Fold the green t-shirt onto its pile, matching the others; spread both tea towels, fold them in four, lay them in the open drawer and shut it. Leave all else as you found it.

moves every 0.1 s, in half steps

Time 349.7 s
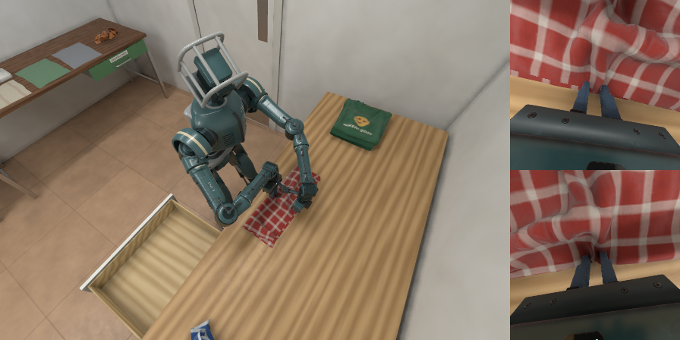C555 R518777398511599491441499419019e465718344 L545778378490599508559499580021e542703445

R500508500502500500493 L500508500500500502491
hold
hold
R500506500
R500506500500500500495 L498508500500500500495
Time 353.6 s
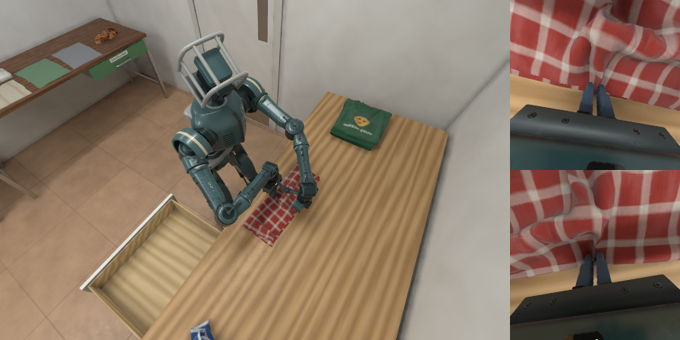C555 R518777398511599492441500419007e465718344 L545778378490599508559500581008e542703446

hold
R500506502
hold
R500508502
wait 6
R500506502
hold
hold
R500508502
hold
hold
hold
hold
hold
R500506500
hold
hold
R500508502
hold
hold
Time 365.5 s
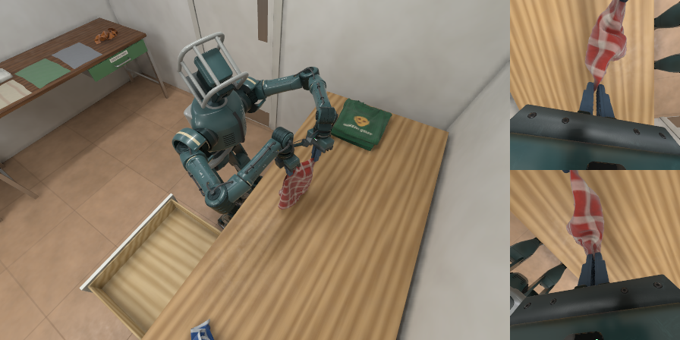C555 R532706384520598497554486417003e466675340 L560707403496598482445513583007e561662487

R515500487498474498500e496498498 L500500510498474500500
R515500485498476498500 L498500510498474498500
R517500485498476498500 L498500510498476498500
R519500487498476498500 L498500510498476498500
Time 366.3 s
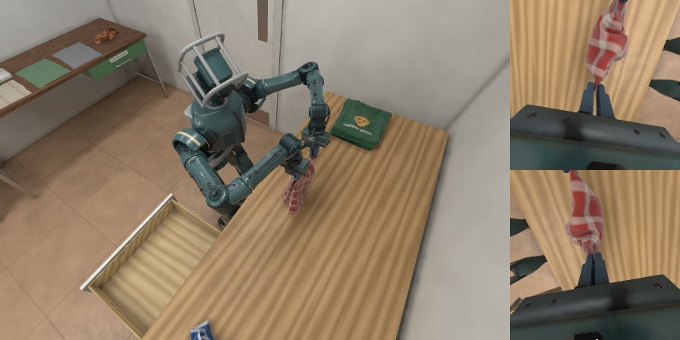C555 R540706379522597502580483442003e467677340 L560707407506598479420517558007e560660493

R512500493498484498500 L498500506500484500500e496488506
R504500498
R500500500500500500500 L500500498500500500500
L500500498
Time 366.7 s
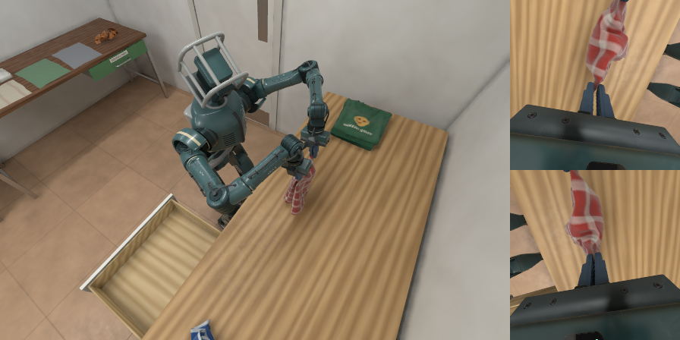C555 R541706378523597502582482446003e467677340 L559707407507598479418517554007e560659494

hold
hold
hold
hold
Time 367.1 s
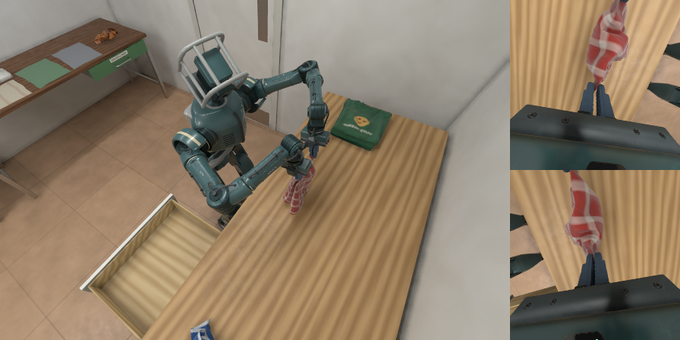C555 R541706378523597502582482446003e467677340 L559707407507598479418517554007e560659494

hold
hold
hold
hold
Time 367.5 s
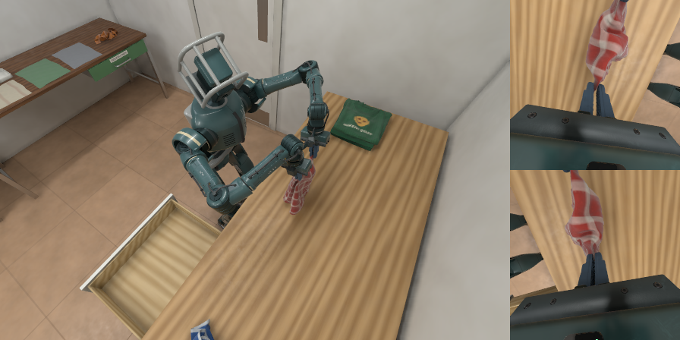C555 R541706378523597502582482446003e467677340 L559707407507598479418517554007e560659494

hold
hold
hold
hold
hold
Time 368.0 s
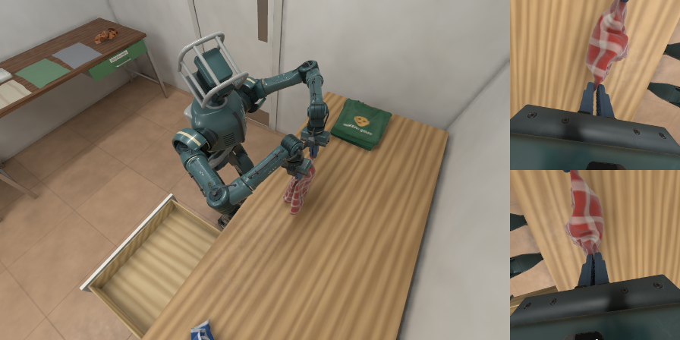C555 R541706378523597502582482446003e467677340 L559707407507598479418517554007e560659494

hold
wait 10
B497499500
B490498500
B480496500
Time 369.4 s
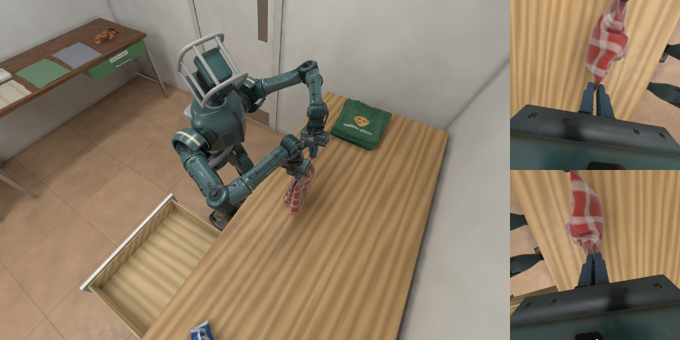C555 R540706379522597502582482446003e466677341 L558707407507598479418517554007e559659494

B470495500
B461493501
B453491501
B446489501
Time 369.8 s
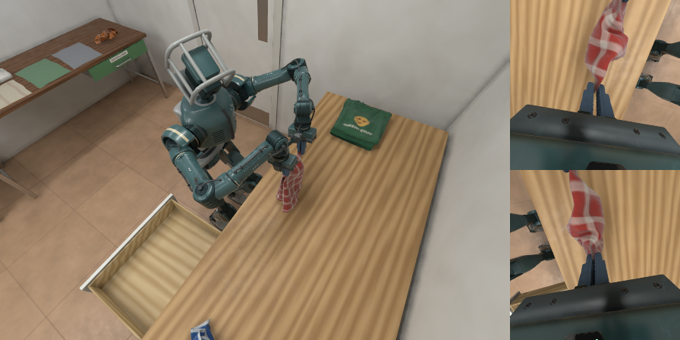C555 R528706384523597502582482446003e452677347 L547707413507598479418517554007e544659500

B440488501
B436488501
B432487501
B429486501
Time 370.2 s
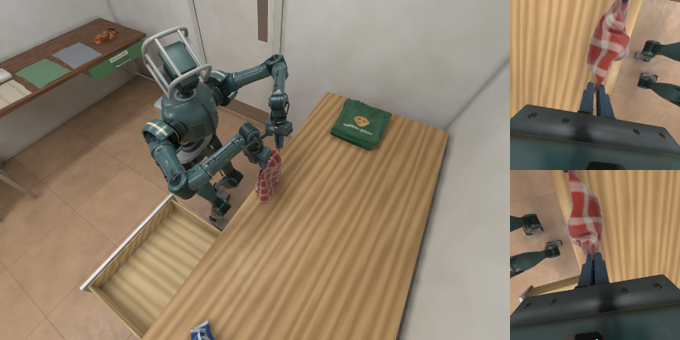C555 R501706395523597502582482446003e428677357 L520707424507598479418517554007e520659511

B429486501
B430487501
B432487501
B435487501
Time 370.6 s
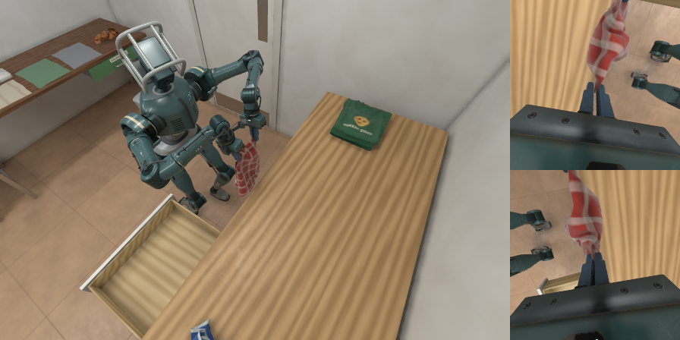C555 R473706407523597502582482446003e400677368 L492707436507598479417517554007e492659522

B439488500
B445490500
B452491500
B460492501
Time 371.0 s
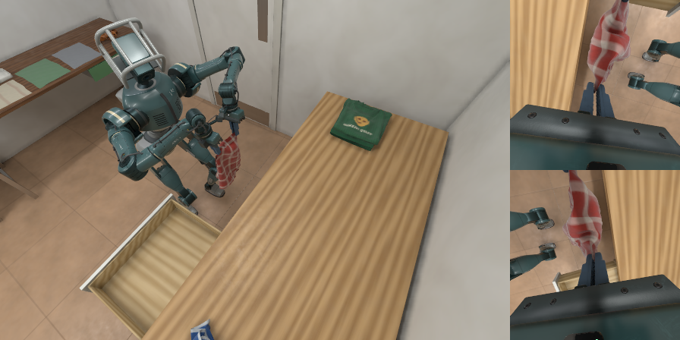C555 R451705416523597502582482446003e378677377 L469707445507597479417518553007e470659531

B469494501
B479496501
B488498500
B496498500
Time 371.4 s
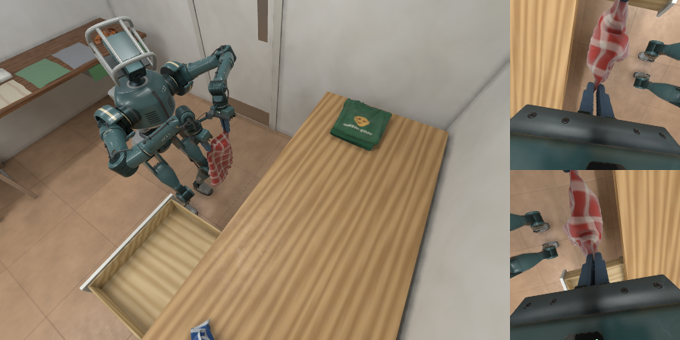C555 R442706420523597502582482446003e369677381 L460707449507597479417518553007e460659535

B500497500
B501494500
B500491499
B500487499
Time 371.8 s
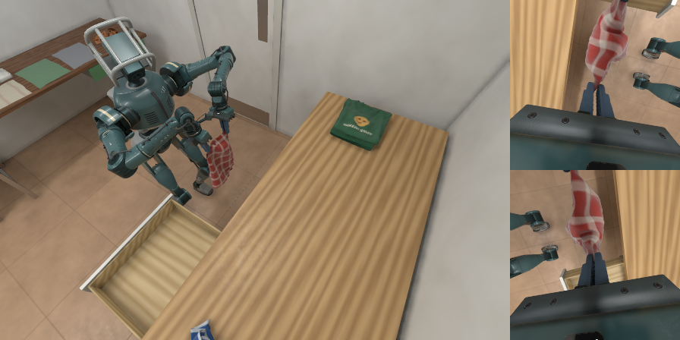C555 R441706418523597502582482446003e368677379 L459707447507598479417517553007e459659533

B500484500
B501481500
B501478500
B501475499
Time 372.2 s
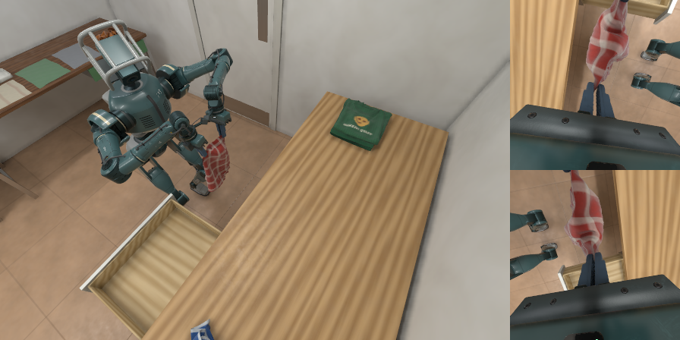C555 R437706411523597502582482446003e364677373 L456707440507598479417517553007e455659527

B501473499
B501470499
B502468500
B502466500
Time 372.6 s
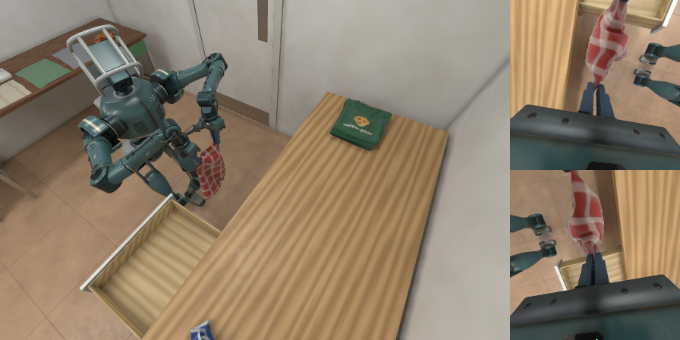C555 R431706401523597502582482446003e358677362 L449707429507598479417517554007e449659516

B502464499
B502462499
B502461499
B502461499
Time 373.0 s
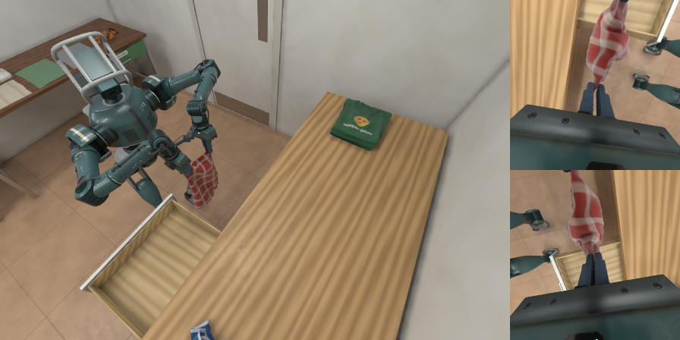C555 R423706387523597502582482446003e350677349 L441707416507598479418517554007e442659502

B502460499
B502459499
B502458499
B502458499
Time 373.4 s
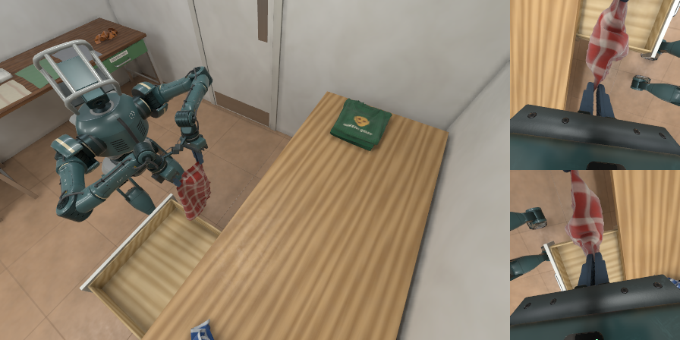C555 R414706372523597502582482446003e341677334 L433707401507598479418517554007e433659487

B502459499
B502460500
B502461500
B502462499
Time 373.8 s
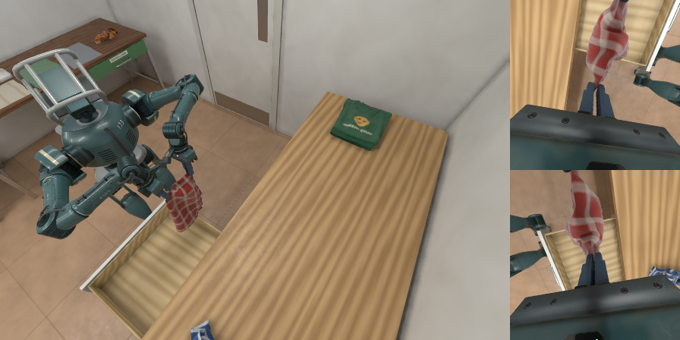C555 R405706357523597502582482446003e332677319 L424707386507598479418517554007e425659473

B502463499
B501465499
B501467499
B501469499
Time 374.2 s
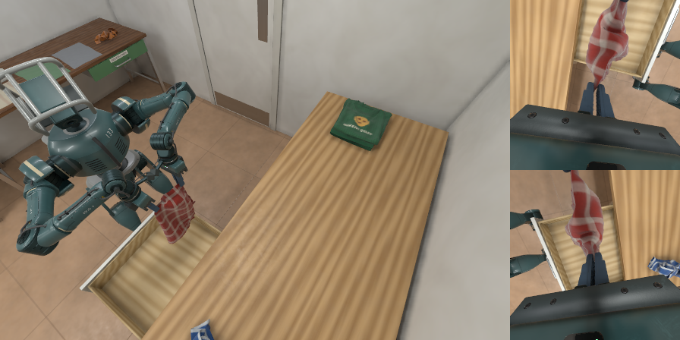C555 R397706344523597502582482445003e324677307 L416707373507598479418517554007e417659460

B502472500
B502474500
B501477499
B501480499
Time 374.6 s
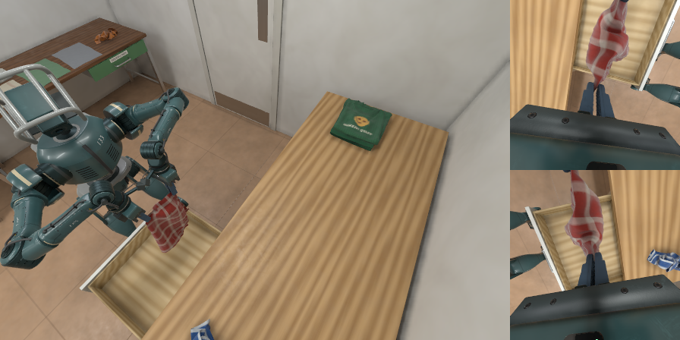C555 R392706335523597502582482445003e318677297 L411707363507598479418517555007e412659450

B501483500
B501486500
B500489500
B500493500
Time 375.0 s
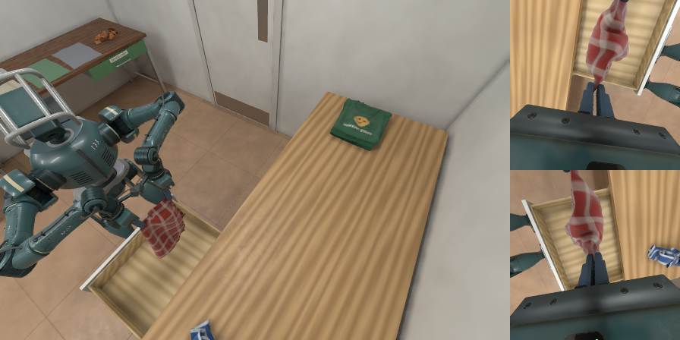C555 R388706329523597502582482445003e315677292 L407707358507598479418517555007e409659445

B500496500
hold
hold
hold
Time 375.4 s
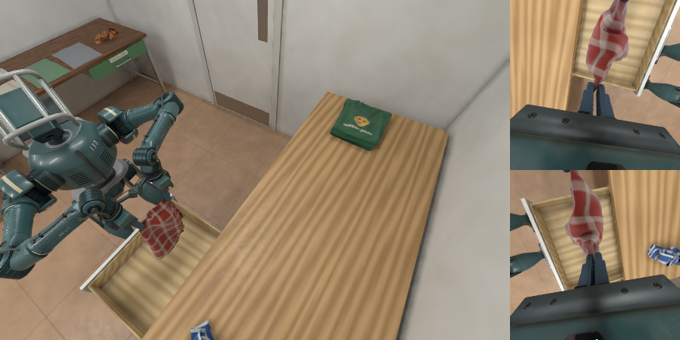C555 R388706328523597502582482445003e315677291 L407707357507598479418517555007e408659444

hold
hold
hold
hold
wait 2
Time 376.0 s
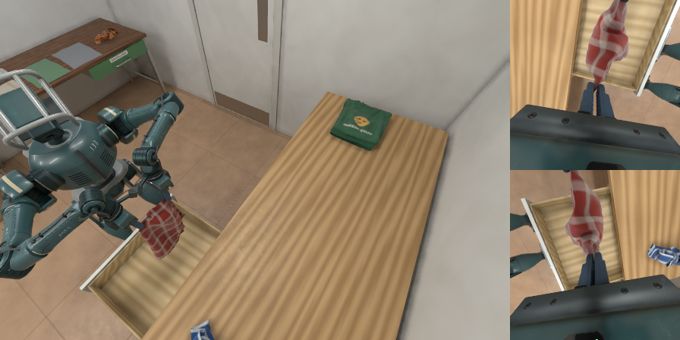C555 R388706329523597502582482445003e315677291 L407707357507598479418517555007e408659444

R515508487 L517508487
R533516475 L533516475498500498500
R543522468498500498500 L543522468
R541522470 L543520470498500498500
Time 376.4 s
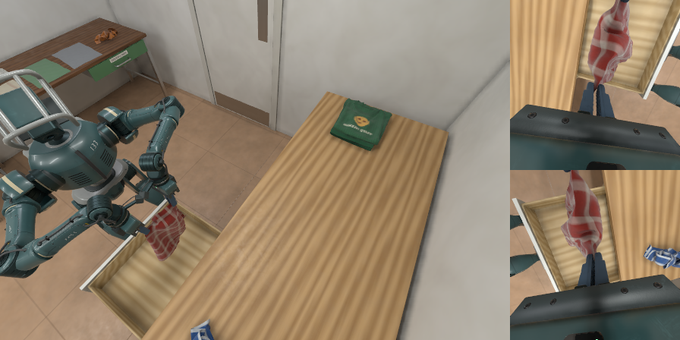C555 R394709324523597501582481445003e317678292 L414710352507597478418518555007e409661440

R539520470 L541518470
R541520470500500498500 L541520468498500496500
R541520468498500498500 L541520468e497510470
R541522470498500496500 L541522470e495508470
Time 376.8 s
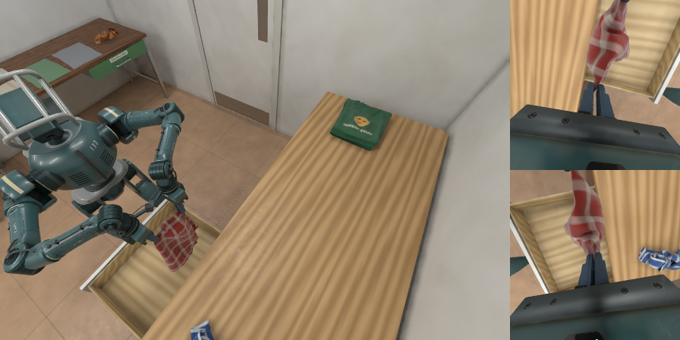C555 R403713317524597501581480446003e320680294 L422714346509597477419520555007e409664434

R535532474498500496500 L535530474498500496500e499516476
R529546479498500496500 L529544479496500496500e503524484
R527552483496500496500 L527550481496500496500
R527552483496500496500 L527552483498500496500
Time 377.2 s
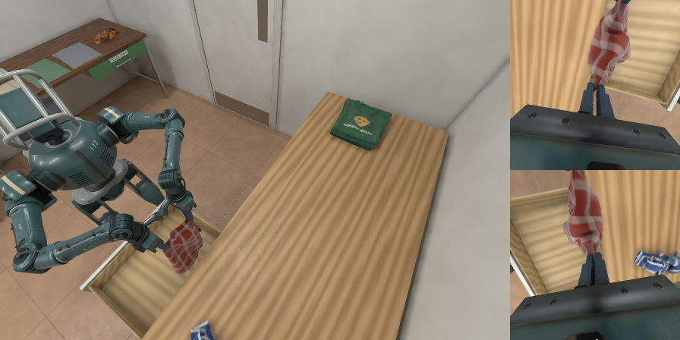C555 R409722313527596499581477446003e323684296 L428723342511596476419523554007e409668430

R527552483498500494500 L527552481498500494500
R525552483 L527552481496500494500
R523552485498500496500 L523552483
R521552487e508518508 L521554487498498498500
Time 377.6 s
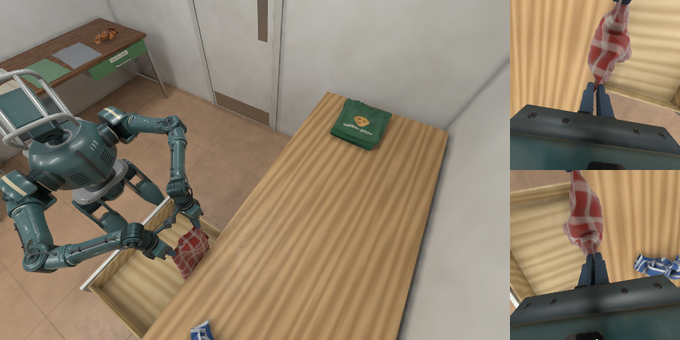C555 R414733310529596497580474446003e325690297 L433735338513596474420526554007e409675426

R519552487498500498500 L519554487
R517552487498500498500 L517552487498500498500
R508546496 L508544494
R494536504500500500500 L496536502500500500500
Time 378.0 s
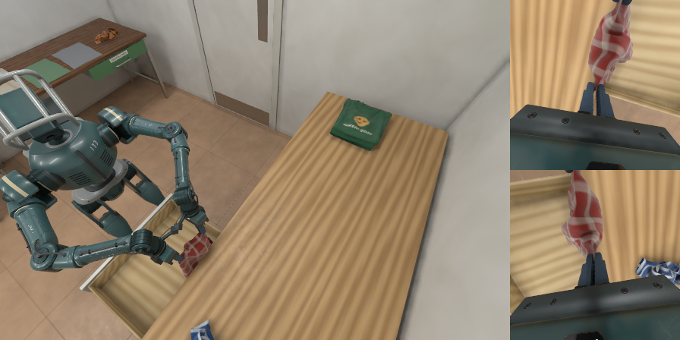C555 R417744308530595496580473446003e326694299 L436745337514595473420527554007e409681424

R486532507 L488532509e502504506
R486530509502500502500 L486530511502500502500
R481534515 L481532515
R473532519502500502500 L473534519502500502500
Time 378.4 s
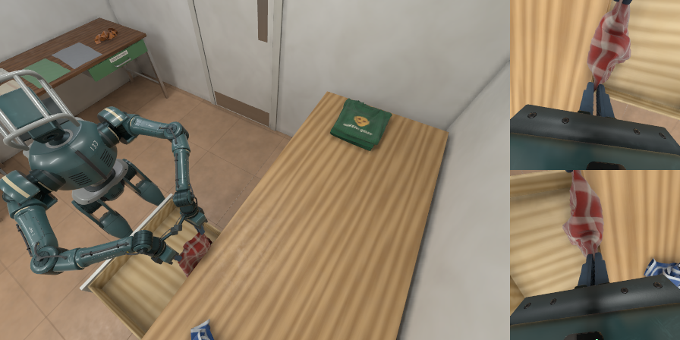C555 R413750310529596497580474446003e324698297 L432752339513596474420526554007e410683425

R467532521502500502500 L467534523
R467532521 L467532521502500502500
R469532521502498504500 L469532521502500504500
R473528519e488508493 L475528519
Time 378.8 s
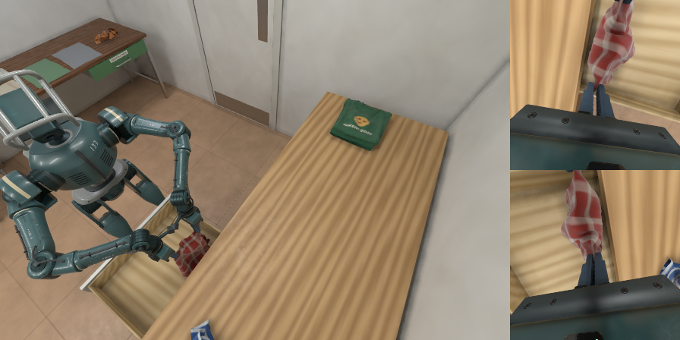C555 R407757315527596499581476446003e320702295 L426758343512596476419524554007e411685429

R484516511e492500494 L484516511
hold
hold
hold
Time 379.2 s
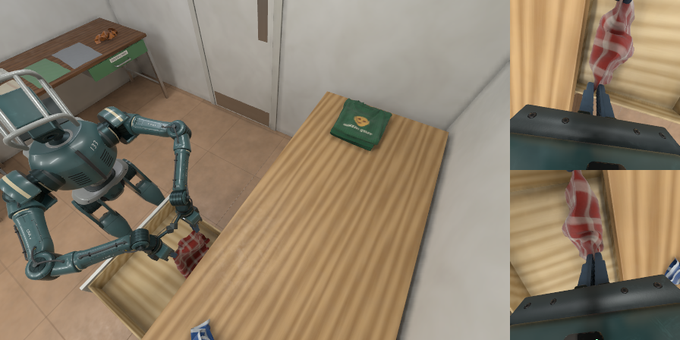C555 R405758316527596499581477446003e319702294 L424759344512596476419523554007e412685430

L500500500
L500500500
hold
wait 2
R488510507 L490512506500500502500
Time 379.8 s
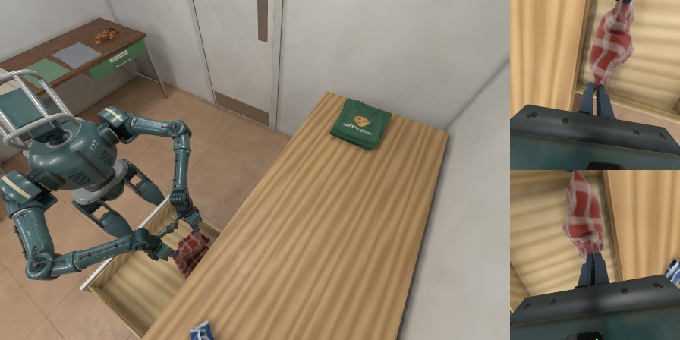C555 R405758316527596499581477446003e319702294 L424759344512596476419523554007e412685430

R479522515502500502500 L479522515502500502500
R473530517502500504500 L473530519502500504500
R473530519502500504500 L473528519
R473530519 L473532519502500502500
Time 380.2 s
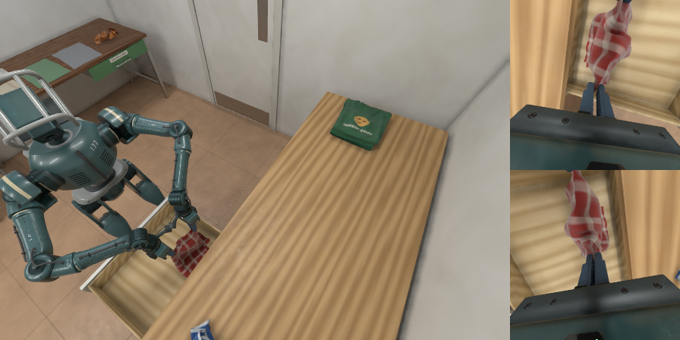C555 R400763319525597500581479446003e316704293 L419765348509597476419521555007e412687432

R471530521502500502500 L471532519e502506508
R469532519 L471532519502500502500e502506508
R471530519 L471532521e502506510
R469534521500500502500 L471534521e502510508
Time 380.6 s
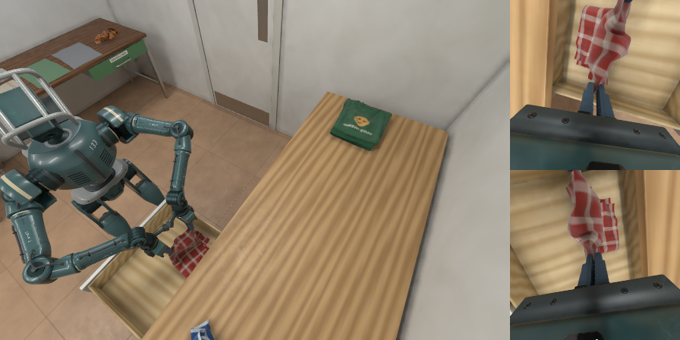C555 R394770323524597501582480446003e313707292 L413771352509597478419520555007e413689434

R469532521 L471532521500500502500e502508504
R469534521502500502500 L469532521e500508506
R469534521 L469534521502500502500e500516504
R467536521 L467538523e500520502
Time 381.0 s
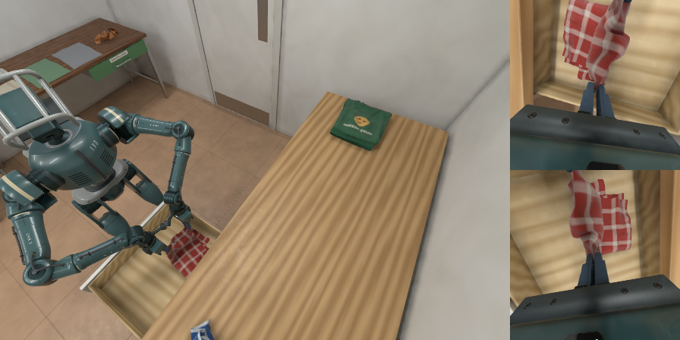C555 R388777327523597502582481445003e310711291 L407778356508597478419519555007e413691435

R467536523500500502500 L467536521e500514502
R467536523 L465538524500500502500e500520504
R469532523502500502500 L469534521e500518506
R471534521 L471534521
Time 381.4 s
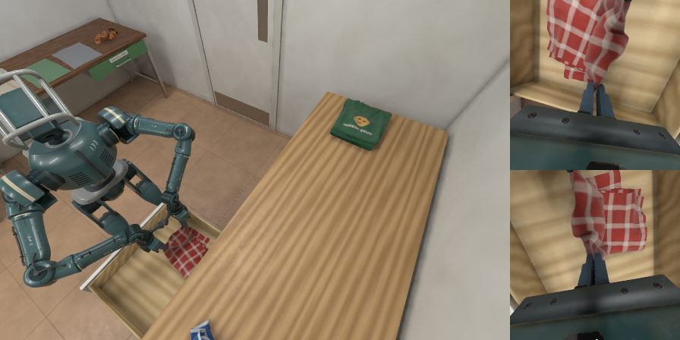C555 R381784332522597502582482445003e307715291 L400786361507597478418518555007e413695436

R471534519 L473534519
R473532517 L475532517
R473532517 L473534519
R475532517 L473532517
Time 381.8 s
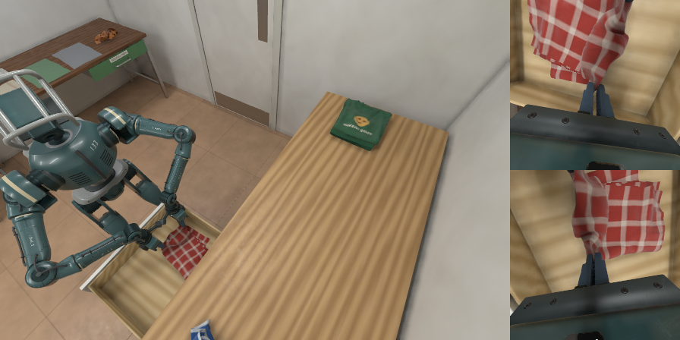C555 R376790335522598502582483445003e305719291 L395792364507597478418518555007e413699437

R475530517 L473532519
R477528517 L477528517502500500500
R477526517 L479526517
R479524515 L479524513
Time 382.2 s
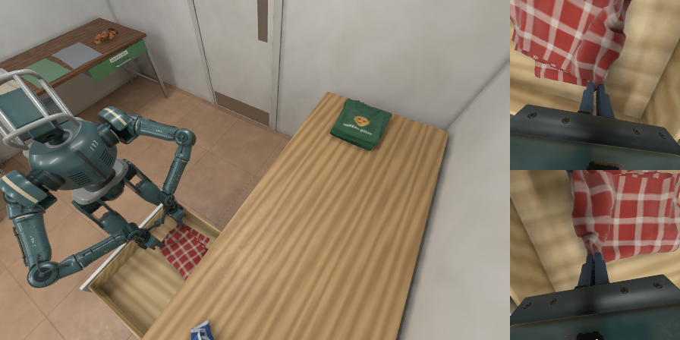C555 R370797339522598502582483445003e303722292 L389798368507598479418517555007e412703437

R479522515 L479522513
R486514509 L488514509
L496506504
hold
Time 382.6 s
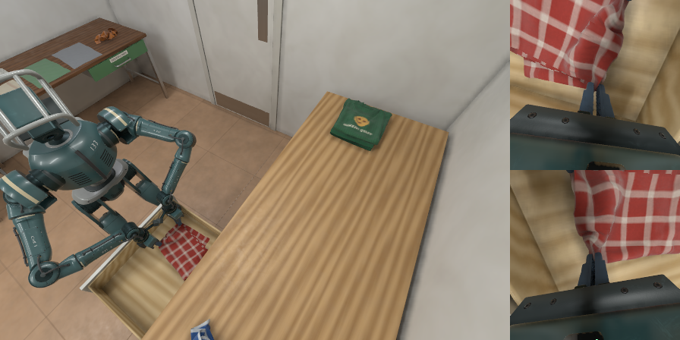C555 R367800341522598502582483445003e301724292 L386802370507598479418517555007e412706437

hold
R500474500 L500474502
R498448500500500502500e503470488 L498448502500498502500e510460508
R498434500 L498432502500498504500
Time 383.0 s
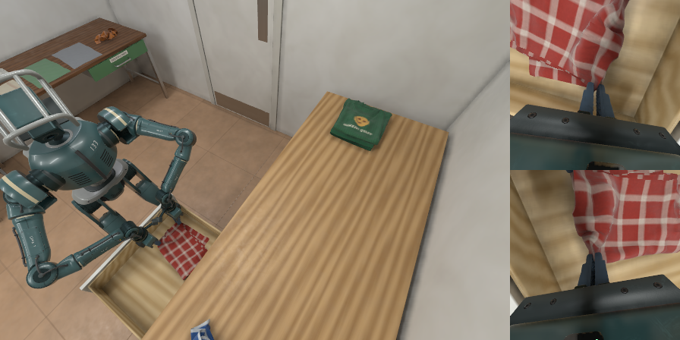C555 R367797341522598502582483445003e302722291 L386798370506598479418517555007e413702438

R496436498502500504500 L500436504502500504500
R496438498 L500436504
R498436500 L498436502502500502500
R494440502502498504500 L494440504502500504500
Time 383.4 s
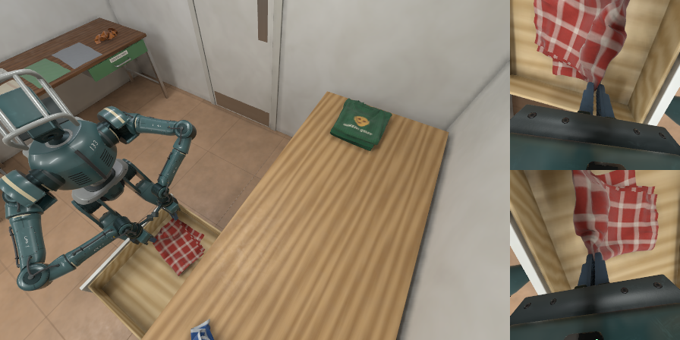C555 R366782341520598503582485445003e302715288 L386783371504598480418515555007e414693441

R492444504 L490444504502500504500
R490448506502500504500 L490448506502500504500
R488446509 L490446506502500502500
R488446507502500504500 L488446509502500502500e498464506
